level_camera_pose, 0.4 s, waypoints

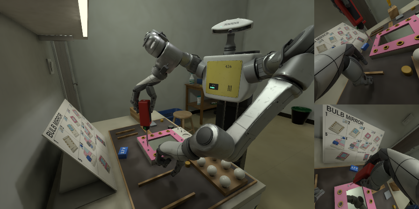R -61 191 558, 0 100 -2, -97 0 25, 36, tips 14 25 134, 26 76 135, 7 78 135, -11 76 131. L 17 377 431, -21 97 15, 79 26 -55, 27, tips 14 -21 134, 16 -81 135, 7 -47 80, -11 -43 71. Base. Camera 426, -1 29 96, 100 5 0
R485548389500600498403500525036t500500500i500500500m500500500r500500500 L504594358479597515579526445027t500500500i500500500m500500500r500500500 B500500500

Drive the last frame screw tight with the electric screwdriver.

R479547403499600497406500534021t502542483i496475492m499486496r501494499 Lm499500500r500500501
